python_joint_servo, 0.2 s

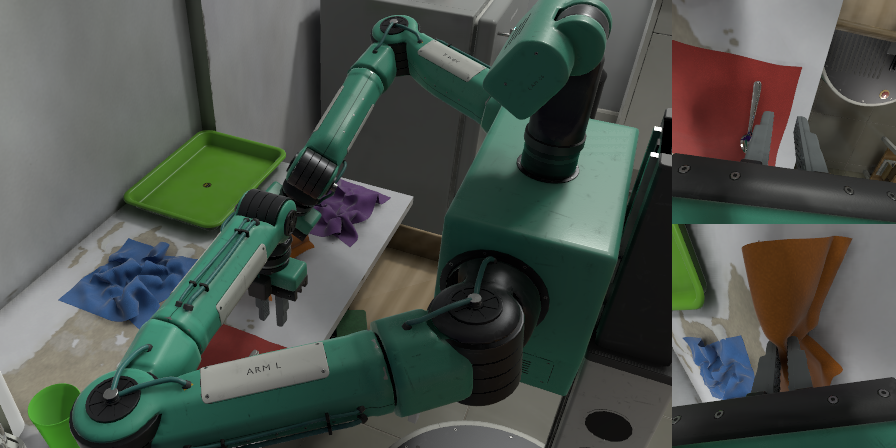R joints 95 32 -109 121 -123 76 7, 540 -95 835, 45 -1 -89, -89 1 -45, 8. L joints 82 39 -85 128 85 -94 -1, 422 116 872, 0 0 -100, -100 0 0, 22. Torso joints 541. Base. Camera 14 796 1692, 31 -72 -62, -91 -40 1
right.servo_j([1.658, 0.565, -1.896, 2.119, -2.140, 1.330, 0.124])
right.gripper.move(0.008)
left.servo_j([1.437, 0.674, -1.486, 2.236, 1.485, -1.640, -0.019])
left.gripper.move(0.022)
torso.move(0.541)
base.move(0.000, 0.000, 0.000)

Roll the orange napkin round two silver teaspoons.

right.servo_j([1.643, 0.559, -1.923, 2.114, -2.321, 1.334, 0.179])
